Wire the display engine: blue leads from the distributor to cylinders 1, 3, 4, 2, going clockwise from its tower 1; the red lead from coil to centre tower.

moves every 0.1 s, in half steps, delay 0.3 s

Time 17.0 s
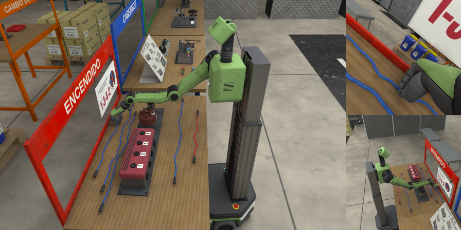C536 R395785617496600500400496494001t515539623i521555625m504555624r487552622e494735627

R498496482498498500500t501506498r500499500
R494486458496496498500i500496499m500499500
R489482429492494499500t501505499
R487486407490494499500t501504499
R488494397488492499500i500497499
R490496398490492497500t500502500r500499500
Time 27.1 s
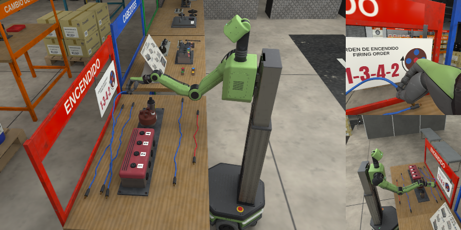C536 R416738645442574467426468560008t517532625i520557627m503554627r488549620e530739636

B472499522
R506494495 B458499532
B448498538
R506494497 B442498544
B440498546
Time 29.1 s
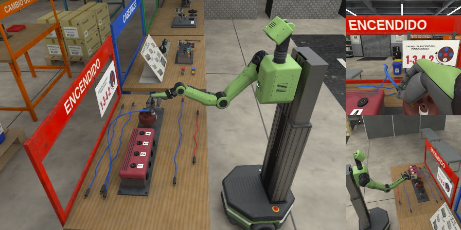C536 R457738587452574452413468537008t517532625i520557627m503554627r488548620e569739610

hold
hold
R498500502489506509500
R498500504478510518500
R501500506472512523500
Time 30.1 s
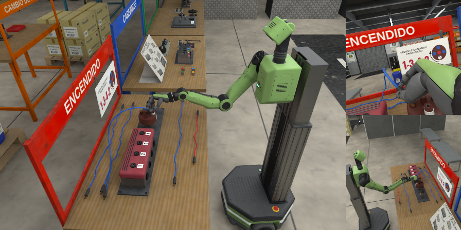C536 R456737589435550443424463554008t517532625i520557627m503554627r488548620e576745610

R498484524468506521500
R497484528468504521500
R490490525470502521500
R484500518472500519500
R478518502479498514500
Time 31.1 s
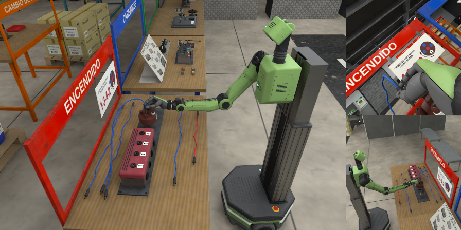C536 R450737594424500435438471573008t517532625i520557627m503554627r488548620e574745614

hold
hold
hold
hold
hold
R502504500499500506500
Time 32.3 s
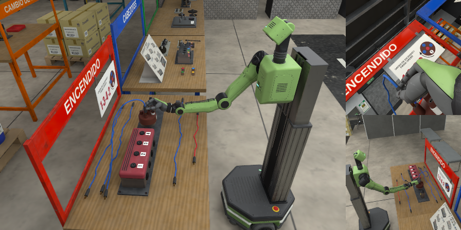C536 R451739595424495436440469574008t517532625i520557627m503554627r488548620e573744614

R498502502
R498502498
R497502494
R499502492
R501502494
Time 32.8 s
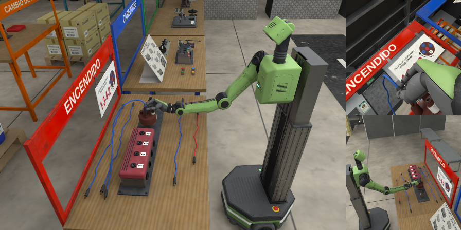C536 R451740595424494436440468574008t517532625i520557627m503554627r488548620e573744615

R502504498
R500506502t500530488i499480492
Rt500533486i499478490m502488494
Rt501535484i500476489r501498500
Ri502475489m502487493
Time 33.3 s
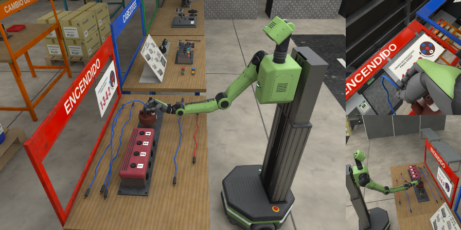C536 R451740595424494436441468574008t517533625i519557627m503554627r488549620e573744614

Ri497477490
Rt504523488
hold
hold
Ri496482492
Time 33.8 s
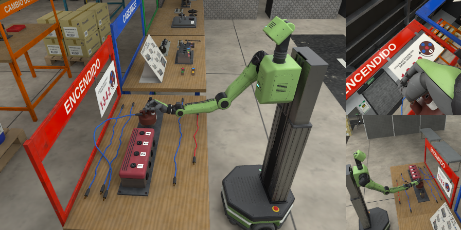C536 R451741595424494436440468574000t515545621i522551625m504547623r489547620e573744614

hold
hold
Rt503519491i497484493m501496498
R501498506500500498500t502514493i498488494m500497499r499501500
R505486530503502492500t501506496i499495497m500503500r499506501
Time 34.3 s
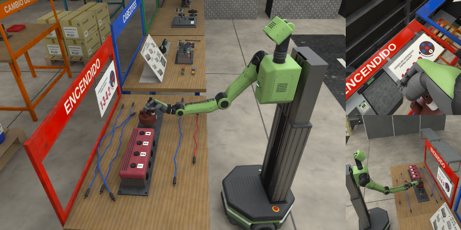C536 R451741595424494436440468574000t515546621i523550625m504547623r489547620e573744614

R512474559506506483500t500491500i501511501m499514502r499515502
R520474582512508477500t499479503i499519502m499518502r500518501
R528480596514510475500t499479503i500516501m499513501r500512500
R532488599516512474500t500486502i499511500m500510500r500510500
R534496599520512474500
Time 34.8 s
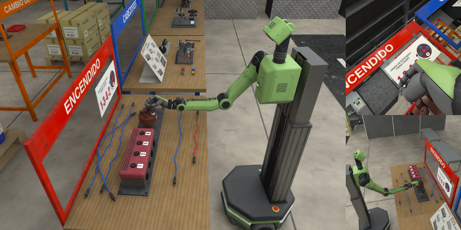C536 R453737606421506439440471574006t514538622i522559626m503559625r488560622e578748621

R536502597519512472500
R538504597519514472500i500500499r500501500
R538504597520514474500
R538504595520514476500t501501501i499499499m501500500
R535506587520514478500
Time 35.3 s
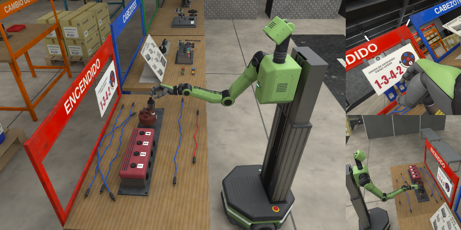C536 R464737636421538453442474577030t514524624i522569626m503569625r487569622e585752639

R529502573516512480500
R516500545509508487500
R506500516
hold
hold
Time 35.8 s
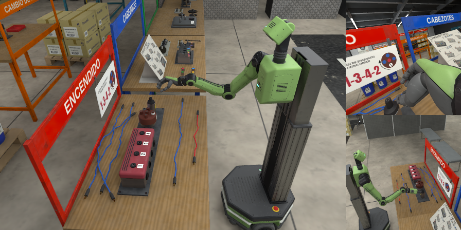C536 R471739654424556467445473579029t515525625i521569625m504569625r487569621e589750653

B500500505
B500500518
R498500498 B500500534
R497500494 B500500540
B500500533
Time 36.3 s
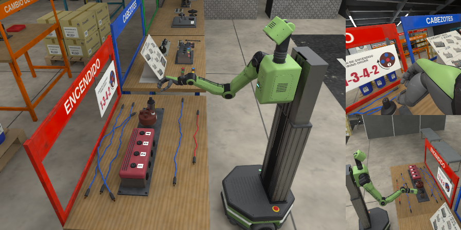C536 R470739651425556466444473578029t515525625i521569625m504569625r487569621e588749652

B501500517
R503498506 B505500511
B514500519
R498502496 B525501536
B535501550
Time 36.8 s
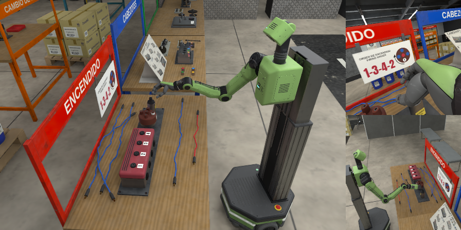C536 R463738632429556458436473572029t515525625i521569625m504569625r487569621e580749645

R491506493 B542502559
B547503566
R500498498 B548503570
B547503568
R502500498 B544502564
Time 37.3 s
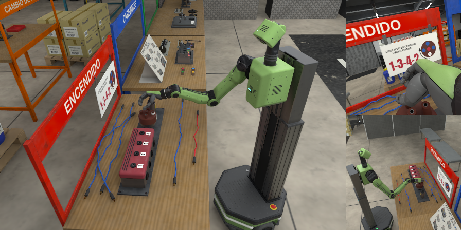C536 R435739584440556443422473556029t515525625i521569625m504569625r487569621e550750626

B538502556
B530501545
R504496504500500502500 B521501531
R505496506 B510500515
R503496508
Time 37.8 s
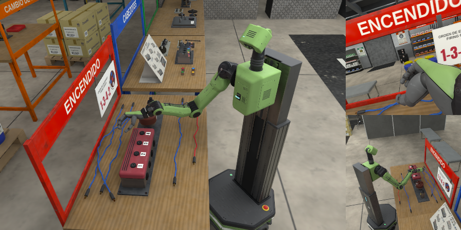C536 R419739534453556432412473539029t515525625i521569625m504569625r487569621e522749597

hold
hold
R500502496
hold
hold
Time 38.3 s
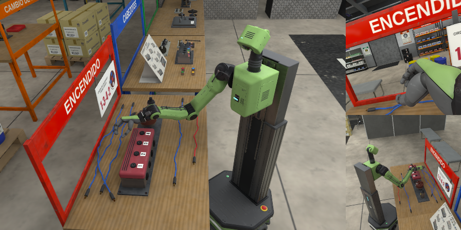C536 R419738532453556432412472538029t515525625i521569625m504569625r487569621e519749595

hold
R491512527510506495500
R477528555519512488500
R471536575524516484500
R472540583526516481500
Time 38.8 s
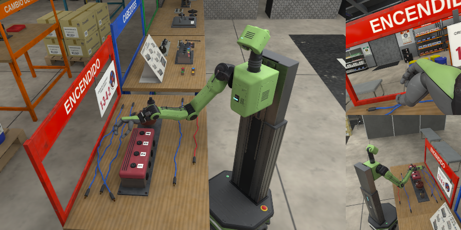C536 R418741535453560435412473538029t515525625i521569625m504569625r487569621e518749595

R468542586528516481500
R464540584528516481500
R460536586530514481500
R459534591530512481500
R459528596528512481500
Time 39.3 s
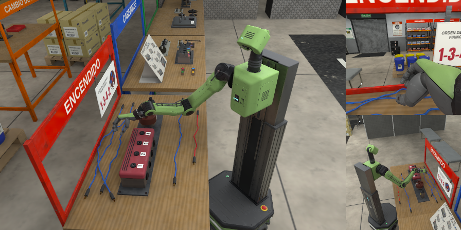C536 R409753558458581460414478545029t515525625i521569625m504569625r487569621e513744602

R463524598528512479500
R470520599526510479500
R478520601524510478500
R484522604524510476500
R490524603522510476500
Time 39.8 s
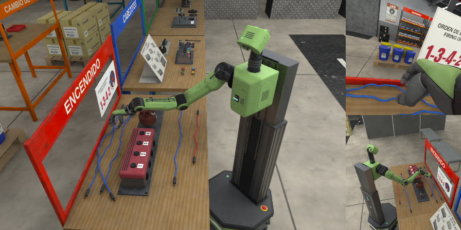C536 R400760582471594484414481548029t515525625i521569625m504569625r487569621e504735604

R498530597518508476500
R505536588514506479500
R508540562509504485500
R508538537503502492500
R506524516502500496500
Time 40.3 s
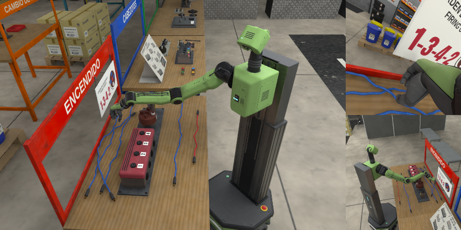C536 R399769609492600502415492552029t515525625i521569625m504569625r487569621e497725606

R502508504
hold
hold
R504528498498500500500t500502500i500501500r500496500
R508552497496500500500t500510498i500496499m500498499
R506548497t500503500i500498500m500497500r500497500
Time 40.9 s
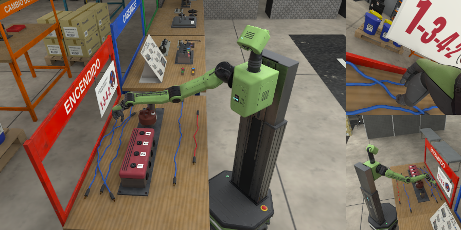C536 R400774614496600504415495553029t515525625i521569625m504569625r487569621e497724606

R502528500498500500500t500501500i500497500m500497500
R502520500498500500500t500501500i500501500m500500501
R502518500t501514496i500494499m500497499
R500512498t500502499i501500500m500499499
Rt501508498i500495499m500496499
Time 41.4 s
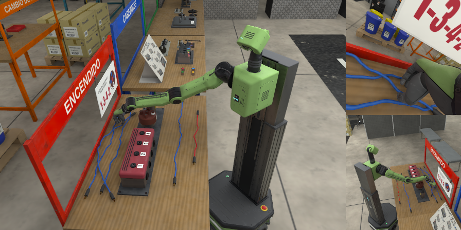C536 R401784613496600502415496553021t515529624i521566625m504566625r488566621e497725605

R500500500500500500500t499490503i500501501m500501501
Rt499490503i500501501m500501501
R500502500t499495503i500500501m500498501r500496500
Rt500501501i500496500m500495500r500495500
Rt500503500r500495500
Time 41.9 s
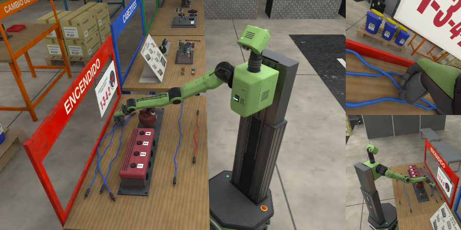C536 R401785613496600501415496553015t515534624i521564625m504565625r488566621e497725604

Rt500504500i500495500m500495500r500495500
Ri500496500m500496500r500496500
Rt501503499i500499500m500499500
Rt501509497i500497499m500498499r500495500
Rt502513496i500495498m500497499r500495500
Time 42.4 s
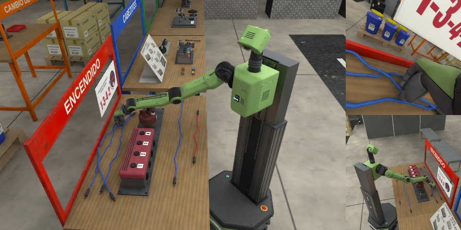C536 R401785613496600501415496552010t514534625i521559625m504559625r487559622e497724604

Rm500497499
Rt501510497
hold
hold
hold
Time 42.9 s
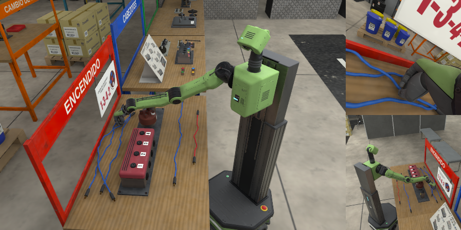C536 R401785613496600501415496552002t515540623i521557625m504556625r487553622e497724604

Rt501507498
hold
hold
R500494504502500500500t501506498i500497499
R503484510504502500500
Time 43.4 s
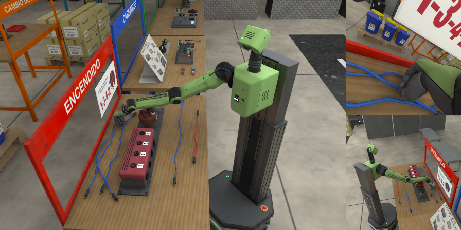C536 R401785613496600501415496552001t515540623i521557624m504556625r487553622e497724604

R513482525506504501500t501505498
R522488538510506501500m500498499
R525494546510506501500
R522498544510506501500
R519502534t501506498
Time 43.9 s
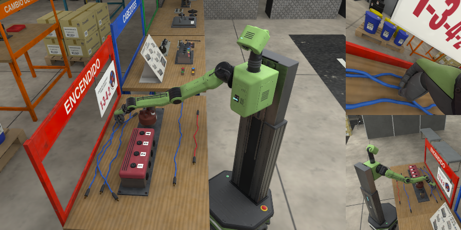C536 R403783618496600506416494554001t515540623i521557625m504557625r487553622e500727609

R512502523504502500500
hold
R502498504502500500500t501507498
hold
hold
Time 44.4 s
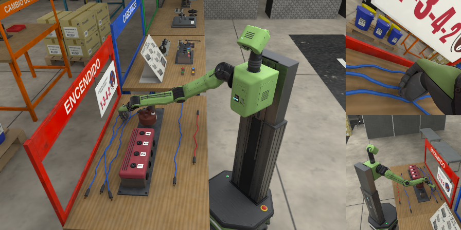C536 R407783626496599511418490557001t515540623i521556624m504557625r487553622e504730615

Rt501506498
Rt501505498
hold
R499500508
R494498523502502500500
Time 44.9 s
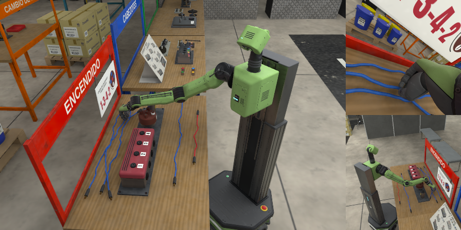C536 R408783626496599512418490556001t515541623i521556624m504557625r487553622e504730615

R492498539
R489498549502502502500t501506498
R490500545502502500500
R495500531
R498500516
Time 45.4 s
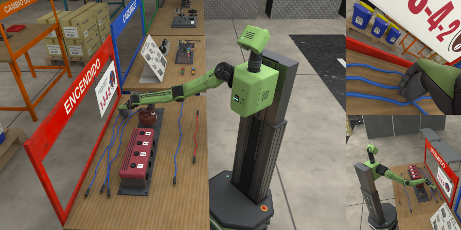C536 R406782634496599513419489557001t515540623i521556624m504557625r487553622e502727616

hold
hold
R502500500
hold
hold
hold
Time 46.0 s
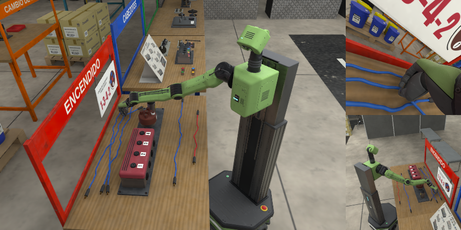C536 R405783638496599514419489558001t515540623i521556624m504557625r487553622e500724616

Rt500498500i500503500m500503500r500506501
Rt500485501i500514501m500514500r500513501
Rt500476501i500521501m500519500r500524500
Rt500477501i500518501m500517500r500519499
Ri500510500m500510500r500513499
Rr500506500
hold
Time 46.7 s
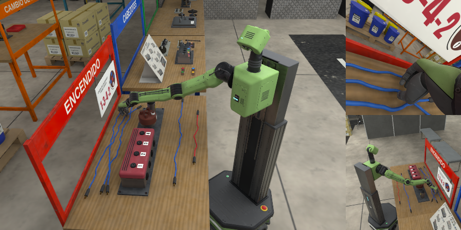C536 R405783638496599514419489558033t515524624i521572626m504572625r487570622e500724616

Rr500501500
hold
R500496500
R500472500504502500500
R500448498
R502460498504502500500
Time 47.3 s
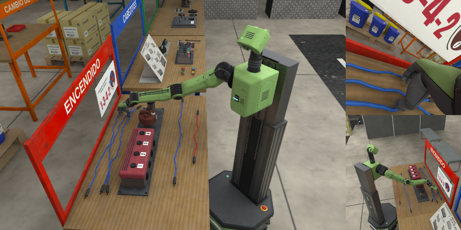C536 R405782638497599514419489558049t515514624i521578625m504579625r487579622e500724616

R502484500
hold
hold
R497500474498494500500
R497500446498490498500
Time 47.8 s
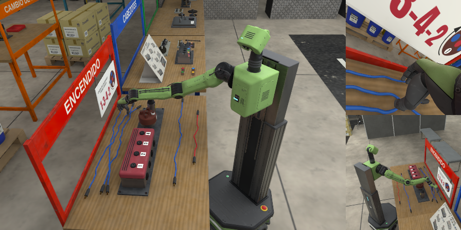C536 R405775638497599517420488558049t515514624i521578625m504579625r487579622e501724618

R499500426498486498500
R500500418498482498500
R502498415498482498500
R502498415496482498500
R500498422496484498500
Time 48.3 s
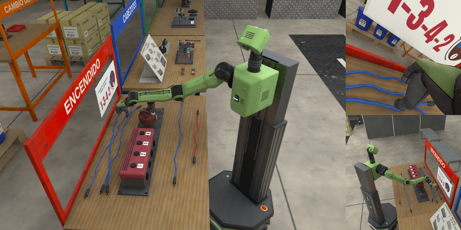C536 R405775624496599515414489550049t515514624i521578625m504579625r487579622e502727614

R501498434496486498500
R500498460498492500500
hold
R500500498
hold
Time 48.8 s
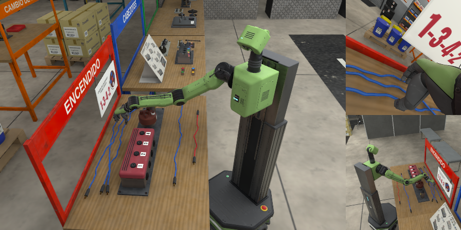C536 R405774606495599512408491539049t515514624i521578625m504579625r487579622e502731608

B500500499
B500500492
B500500478
R500500504 B500500462
B500500449
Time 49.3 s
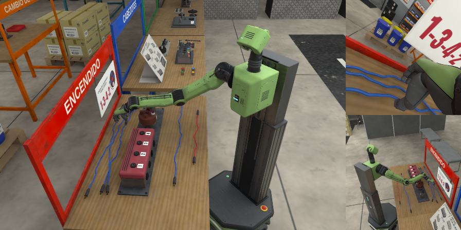C536 R405774607496599512409491539049t515514624i521578625m504579625r487579622e503731609

B500500439
R500500502 B500500432
B500500429
B500500429
B500500432
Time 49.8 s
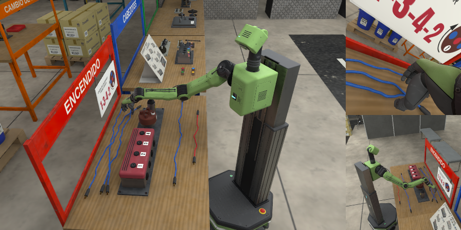C536 R419775651498599513420491559049t515514624i521578625m504579625r487579622e513731628

B500500439
B500500449
B500500462
R500500496 B499500476
hold
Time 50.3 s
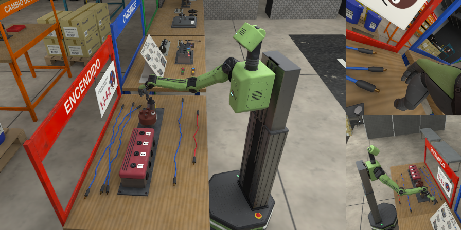C536 R441775689501599512434491574049t515514624i521578625m504579625r487579622e530731649

R500498496
hold
hold
R500500500
hold
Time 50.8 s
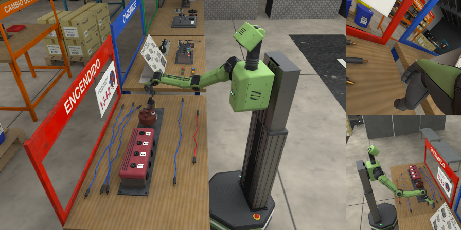C536 R447775695501599512437491577049t515514624i521578625m504579625r487579622e534731652

hold
R498498496
R484496476498494500500
R469494453496488500500
R457490436496484502500
R451486427494482503500
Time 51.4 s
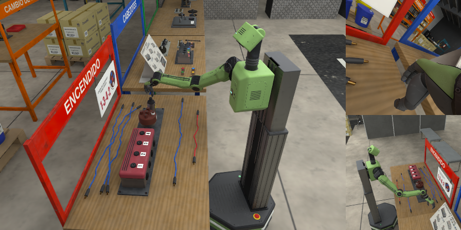C536 R446774694501599512436491577049t515514624i521578625m504579625r487579622e533731651

R448480425494482503500
R448478425494482501500
R451486429494482501500
R455498436494482503500
R469518455496488502500
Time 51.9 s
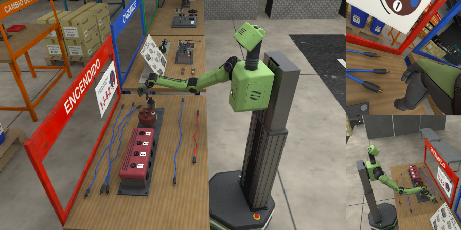C536 R433770674498600506424494565049t515514624i521578625m504579625r487579622e525730642

R485528475498494502500
R495522490498498500500
hold
hold
hold
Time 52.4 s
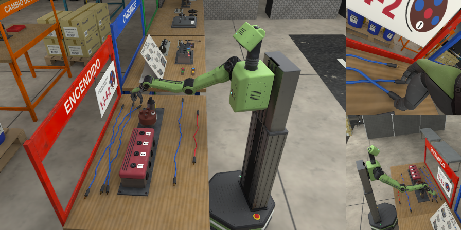C536 R426774664497600503418496558049t515514624i521578625m504579625r487579622e521728636

R498518498502494500500t500505500i500495500m500495500r500495500
R498538496504488498500
R498546496t500505500i500495500m500495500r500495500
R498542498500496500500t500504500i500495500m500495500r500495500
R498532500t500504500i500495500m500495500r500495500
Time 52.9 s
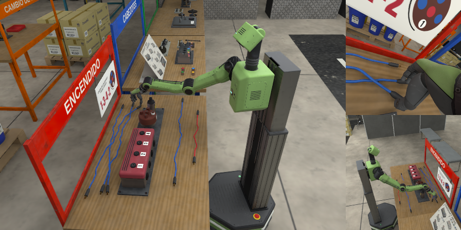C536 R425777664497600504417495555045t515516624i521576625m504576625r487577622e520728635

R500520500500498500500t500504500i500495500m500495500r500495500
R500508500t500504500i500495500m500495500r500495500
Rt500504500i500495500m500495500r500495500
Rt500505500i500495500m500495500r500495500
Rt500505500i500494500m500495500r500495500
